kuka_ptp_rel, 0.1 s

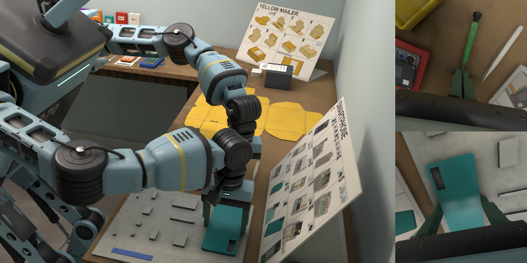R joints 112 25 -83 67 -99 89 -48, 636 -183 19, 1 0 -100, -100 0 -1, 77. L joints 130 0 -123 53 -61 69 148, 630 30 12, 1 -2 -100, 98 21 1, 1. Torso joints 349. Base. Camera 728 -940 676, -19 86 -48, 97 24 4

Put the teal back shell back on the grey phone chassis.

R: PTP_REL {A1 0.57, A2 0.18, A3 0.22, A4 0.68, A5 0.29, A6 0.67, A7 -0.03}
R: GRIP(66.8)
L: PTP_REL {A1 0.28, A2 0.11, A3 0.07, A4 0.29, A5 0.03, A6 0.10, A7 0.13}
L: GRIP(16.3)
